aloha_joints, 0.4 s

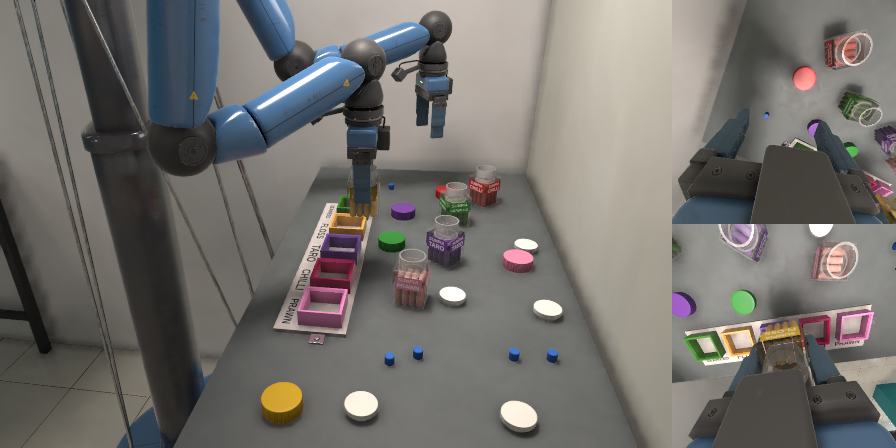R joints -21 -18 128 -1 -111 38, 300 -134 165, 0 -1 -100, -30 -95 1, 60. L joints -4 18 90 0 -108 4, 538 184 172, 0 0 -100, 0 -100 0, 94. Torso joints 804. Base. Camera 98 -992 541, 15 88 -45, 98 -18 -2
[-0.070, 0.309, 1.570, -0.001, -1.880, 0.070, 1.00, -0.363, -0.309, 2.237, -0.010, -1.930, 0.666, 0.64, 0.804, 0.000, 0.000, 0.000]

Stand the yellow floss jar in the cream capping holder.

[-0.070, 0.308, 1.571, 0.000, -1.880, 0.069, 1.00, -0.689, -0.194, 2.064, -0.001, -1.869, 1.020, 0.59, 0.804, 0.000, 0.000, 0.000]
